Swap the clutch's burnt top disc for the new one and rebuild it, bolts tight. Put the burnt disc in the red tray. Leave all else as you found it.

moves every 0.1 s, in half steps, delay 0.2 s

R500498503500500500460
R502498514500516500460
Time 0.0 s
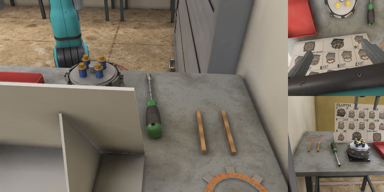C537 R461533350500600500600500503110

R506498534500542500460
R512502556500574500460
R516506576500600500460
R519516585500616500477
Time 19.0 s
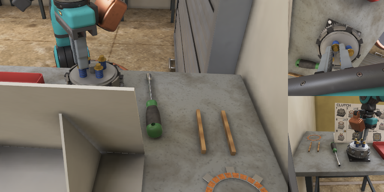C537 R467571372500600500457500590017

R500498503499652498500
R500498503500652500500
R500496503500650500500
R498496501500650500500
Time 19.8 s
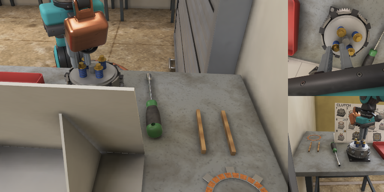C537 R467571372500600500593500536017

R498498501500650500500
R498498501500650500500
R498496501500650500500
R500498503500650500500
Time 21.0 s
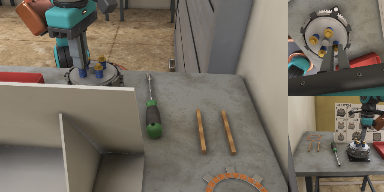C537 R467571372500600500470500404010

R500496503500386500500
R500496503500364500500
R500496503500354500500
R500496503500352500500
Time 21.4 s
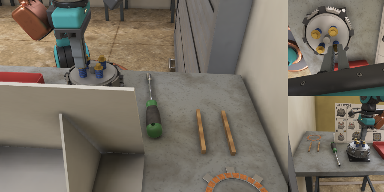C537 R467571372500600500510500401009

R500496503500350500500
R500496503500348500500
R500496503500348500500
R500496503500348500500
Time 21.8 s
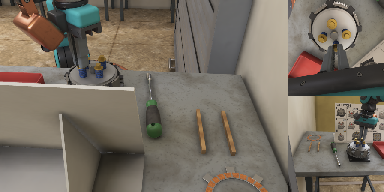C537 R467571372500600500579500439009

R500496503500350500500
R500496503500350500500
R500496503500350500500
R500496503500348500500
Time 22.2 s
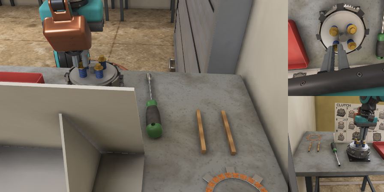C537 R467571372500600500599500516009

R500496503500348500500
R500496503500350500500
R500496503500350500500
R500496503500350500500
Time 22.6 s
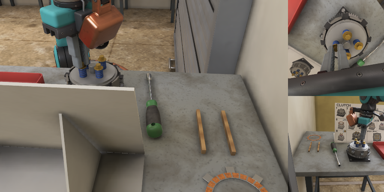C537 R467571372500600500555500583009

R500496503500350500500
R498496501500350500500
R498496501500350500500
R498496501501350502500
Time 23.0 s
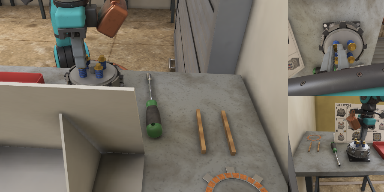C537 R467571372500600499477501597009

R500496503501348502500
R500496503501348502500
R500496503500354500500
R500496503500384500500
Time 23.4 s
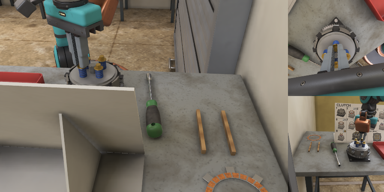C537 R467571372500600500413500549009

R498496501500418500500
R498498501500454500500
hold
hold
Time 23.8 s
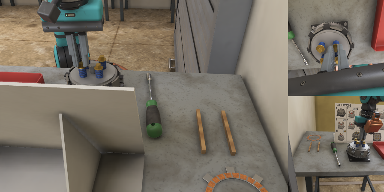C537 R467571372500600500400500491009

hold
hold
hold
R500498503500524500510
R500498503500550500508
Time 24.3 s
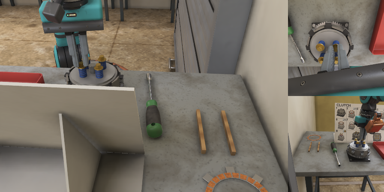C537 R467571372500600500401500485009

R500496503500588500500
R498496501500616500500
R498496501500636500500
R498498501500644500500
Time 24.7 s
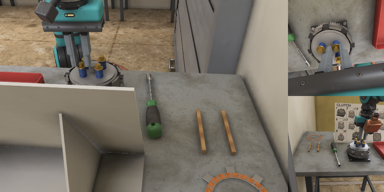C537 R467571372500600500400500506017

R498498501500648500500
R500498503500650500500
R500498503499650498500
R500498503499650498500
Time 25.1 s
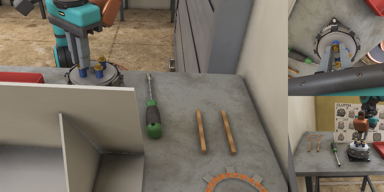C537 R467571372500600500432500573017

R498498501499650498500
R498498501500650500500
R498498501500652500500
R498498501500652500500
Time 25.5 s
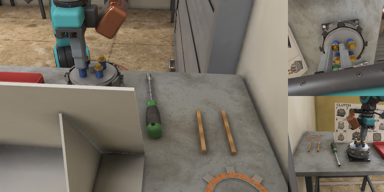C537 R467571372500600500496500600017

R500498503500650500500
R500498503500650500500
R500498503500650500500
R498496501500650500500
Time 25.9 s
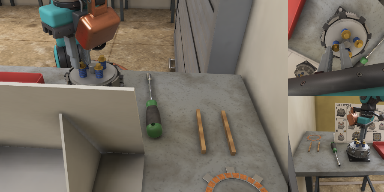C537 R467571372500600500578500563017

R498496501500650500500
R498496501500650500500
R498498501500650500500
R498498501500650500500
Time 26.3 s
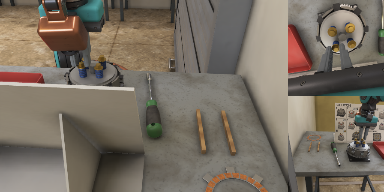C537 R467571372500600500599500486017

R500498503500650500500
R500498503500650500500
R500498503500650500500
R498498501500646500500
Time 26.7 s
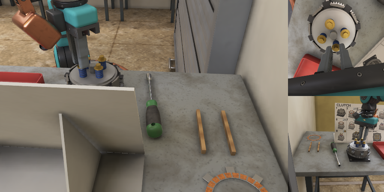C537 R467571372501600500558500418017

R498498501501618502500
R498498501501578502483
R498498501500522500500
R500498503500472500500
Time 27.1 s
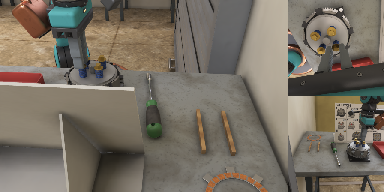C537 R467571372500600500483500401017

R500498503500422500500
R500498503500386500500
R500498503500364500500
R500498503500354500500
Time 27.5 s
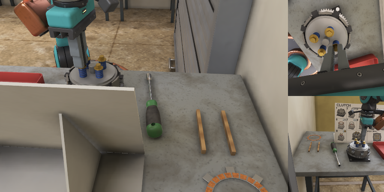C537 R467571372500600500485500401009

R500498503500350500500
R500498503500348500500
R500498503500348500500
R500498503500348500500
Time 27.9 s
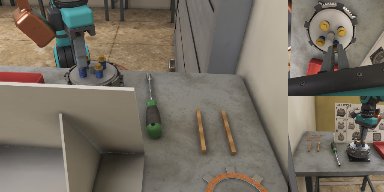C537 R467571372500600500556500417009

R500498503500348500500
R500498503500348500500
R498498504500348500500
R498498504500348500500
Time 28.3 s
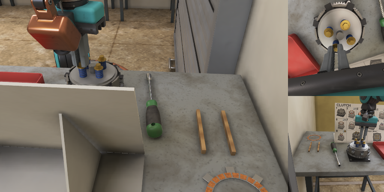C537 R467571372500600500599500485009

R498498504500348500500
R498498504500348500500
R498498504500348500500
R498498504500348500500
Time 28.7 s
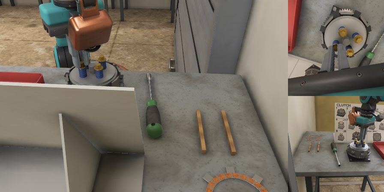C537 R467571372500600499578500562009

R498498504501348502500
R497498503501348502500
R497498503501348502500
R497498503501348502500
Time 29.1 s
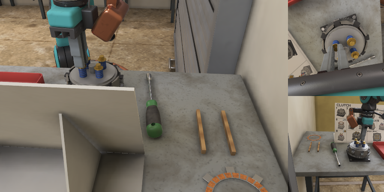C537 R467571372500600499508501600009

R497498503501348502500
R498498501500348500500
R498498501500350500500
R498498501498356501500
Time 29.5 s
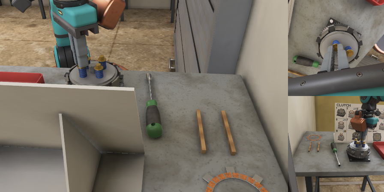C537 R467571372500600500432501574009

R498498501498384501500
R498498501498418501500
R498498501500454500500
hold
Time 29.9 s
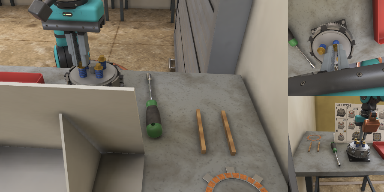C537 R467571372501600500400501505009

hold
R498498501498496501500
hold
hold
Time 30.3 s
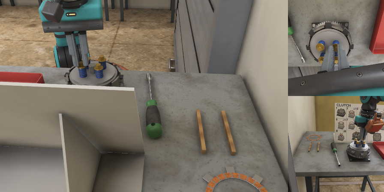C537 R467571372501600500401501485009

R498498501500524500510
R498498501500550500508
R498498501500588500500
R500496503500616500500
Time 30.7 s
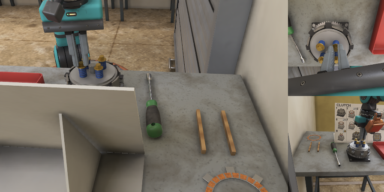C537 R467571372500600500401500487019

R500496503500636500500
R500498503500646500500
R498498501500648500500
R498498501499650498500
